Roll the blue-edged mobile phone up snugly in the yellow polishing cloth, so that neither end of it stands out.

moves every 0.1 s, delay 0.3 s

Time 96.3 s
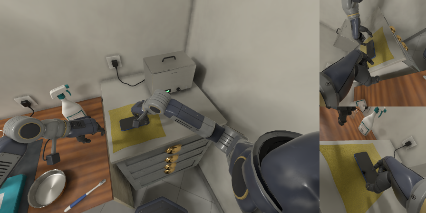C548 R475637348504600506418500558028t515517624i515576625m506544575r490541566l478539559e562614308 L429628321494599516416503446027t515482625i515424626m506456574r490459566l479461560e380598232 E480549

R514502491499483500500t499491502m500500502r500500502 L515507498498503499500
R515502490500483500500 L516508498498503500500
R515503489500482500500e514495496 L517508498498503500500
R515503489499482500500 L518508499498503499500
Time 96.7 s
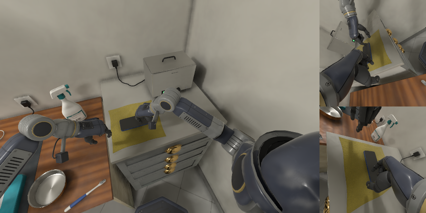C548 R480638345503600506406501534024t515519624i515574625m506544574r490540566l479539560e569614305 L435631320495599512413502450027t515482625i515424626m506456574r490459566l479461560e381599236 E480549

R516503490499483500500 L517509499498503500500e503500512
R516503489499483499500 L518509499497503500500e503499513
R516503488499483499500 L518509499497503499500e504501512
R516503489499484500500 L517509498498503499500
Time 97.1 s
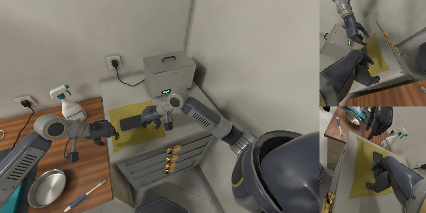C548 R486639340501600506400500507026t515518625i515575625m506543574r490540566l479539560e575612303 L443635320496600509411501454027t515482625i515424626m506456574r490459566l479461560e382601241 E480549

R513502491500487500500 L514507498499502500500
R509501493500490500500 L510504498499502500500
L505502499
hold
